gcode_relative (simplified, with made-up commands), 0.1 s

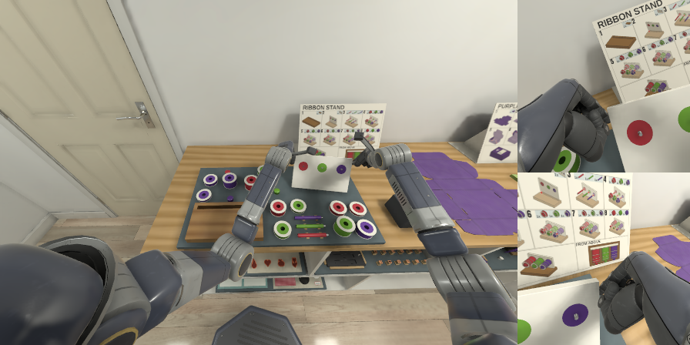R 730 -234 136, 27 31 -91, 87 -49 9, 0, tips 21 44 80, 16 54 126, 6 43 75, -10 40 66, -22 38 60. L 704 15 136, 38 -30 -87, -91 -26 -32, 0, tips 21 -44 80, 16 -52 126, 6 -44 74, -10 -40 66, -22 -39 60. Base. Head 14 45. Camera 114 19 628, 68 17 -71, 25 -97 0

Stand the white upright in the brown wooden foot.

T1 G91 G1 X-6.9 Y-0.9 Z12.3
T1 M100 (index) 0.5 -3.4 -1.8
T2 G91 G1 X-7.4 Y-0.3 Z12.0
T2 M100 (index) 0.5 2.0 -0.9
